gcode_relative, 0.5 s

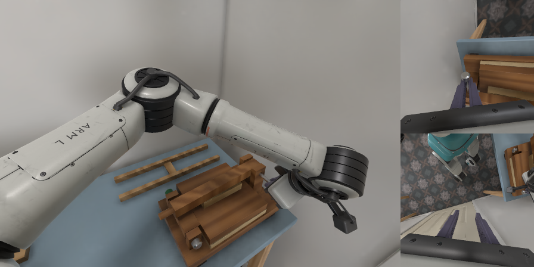R 330 -266 327, 0 0 -100, 83 56 0, 50. L 545 23 124, 52 28 -81, -80 49 -35, 9. Base. Camera 148 41 529, 73 38 -56, 47 -89 0

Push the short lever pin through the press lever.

T2 G91 G1 X9.0 Y13.6 Z-1.7 A-0.1 B0.2 C0.4 S0.0
